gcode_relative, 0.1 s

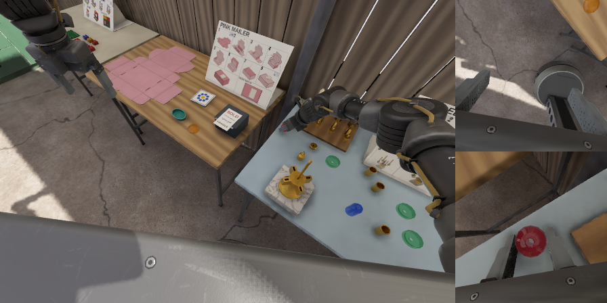R 718 -193 19, 33 28 -90, 65 -76 0, 39. L 474 421 364, 0 0 -100, 0 -100 0, 110. Base. Camera 120 9 686, 54 7 -84, 12 -99 0

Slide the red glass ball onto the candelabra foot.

T1 G91 G1 X-5.0 Y-0.5 Z4.7 A-0.1 B0.0 C0.8 S29.1
